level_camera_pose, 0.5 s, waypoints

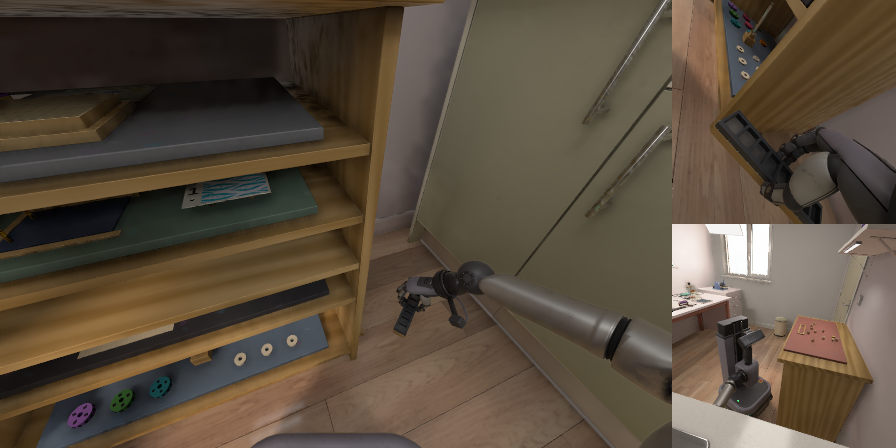R 202 576 345, 0 100 0, -84 0 55, 27, tips 13 19 104, 20 59 106, 5 59 105, -8 36 47. Base. Head 0 40. Camera 808, 0 64 76, 100 0 0
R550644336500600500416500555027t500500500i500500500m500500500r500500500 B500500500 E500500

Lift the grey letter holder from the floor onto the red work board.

R550620336500600500416500555012t501514497i499492498m500494498r500499501
